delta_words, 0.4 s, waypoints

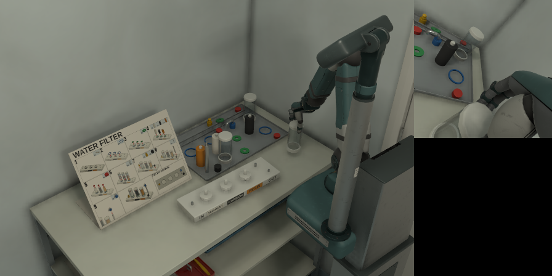R 350 1224 1684, 0 100 0, -17 0 99, 51, tips 16 11 125, 24 77 125, 6 77 125. Base. Camera 1378, -1 61 79, 100 1 0

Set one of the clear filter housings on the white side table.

R right 46 down 18 near 25 cw 5 close 15t501521497i499489498m500489497
